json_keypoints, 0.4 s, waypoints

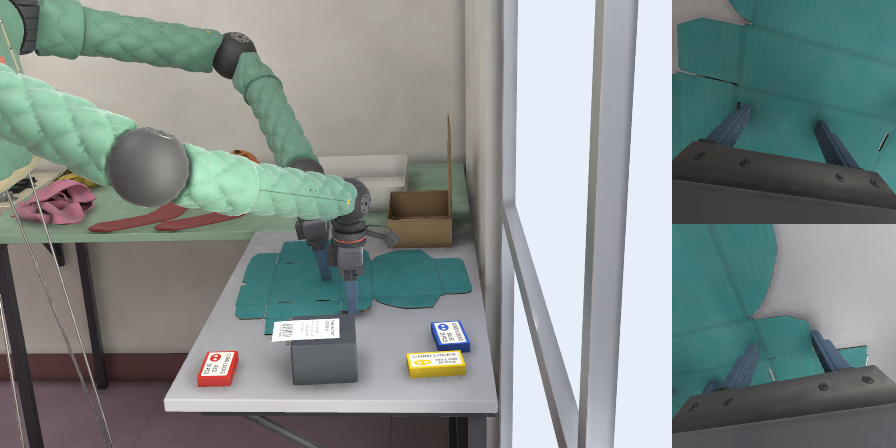R 820 -102 22, 0 5 -100, 0 -100 -5, 72. L 761 90 16, 16 0 -99, 1 -100 0, 90. Base. Camera 862 -1735 736, -4 95 -32, 100 2 -5
{"right": {"points": [820.6, -107.7, 141.9, 820.3, -55.8, 24.2, 820.2, -148.1, 19.8]}, "left": {"points": [740.8, 90.2, 134.5, 760.8, 35.5, 16.0, 760.2, 145.4, 16.1]}, "base": [0.0, 0.0, 0.000]}

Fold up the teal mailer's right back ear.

{"right": {"points": [819.8, -96.9, 165.1, 819.4, -44.4, 48.2, 819.3, -134.3, 42.5]}, "left": {"points": [740.2, 89.9, 123.2, 760.2, 34.8, 5.0, 759.8, 144.8, 4.8]}, "base": [-0.3, 0.0, 0.001]}
